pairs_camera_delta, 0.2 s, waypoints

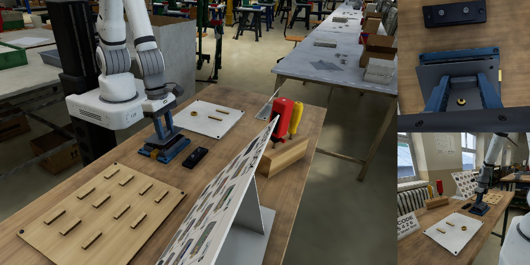R -107 -1 824, 14 89 43, -49 44 -75, 40. Base. Camera 490, 2 -85 -52

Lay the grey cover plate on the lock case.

position x=+0 y=+2 z=+0 rotation rx=+0.4 ry=+0.1 rz=-0.1 grip=-9
